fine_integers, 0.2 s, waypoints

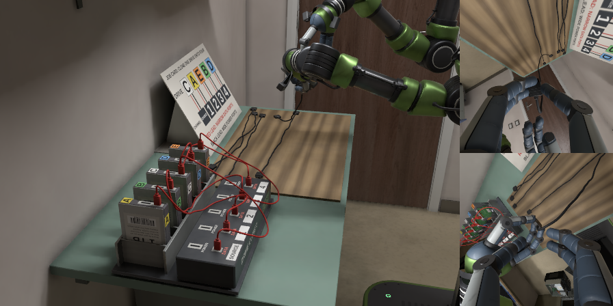R 469 28 322, 27 27 -92, -52 -77 -38, 32, tips 0 -25 146, 12 24 147, -12 24 147. L 496 51 261, 7 -75 -66, 83 -32 46, 11, tips 0 15 145, 12 -7 146, -12 -18 147. Base. Camera 316 1422 690, 24 -87 -43, -96 -26 -2
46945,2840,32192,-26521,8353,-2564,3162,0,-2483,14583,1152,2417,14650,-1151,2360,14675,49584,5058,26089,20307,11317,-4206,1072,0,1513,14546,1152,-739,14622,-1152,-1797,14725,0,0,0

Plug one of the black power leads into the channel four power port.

47402,3257,30030,-26519,8352,-2564,3183,0,-2493,14606,1151,2351,14700,-1152,2350,14680,49583,5065,26094,20301,11312,-4204,0,0,780,14295,1152,-734,14621,-1152,-446,14262,5,8,0
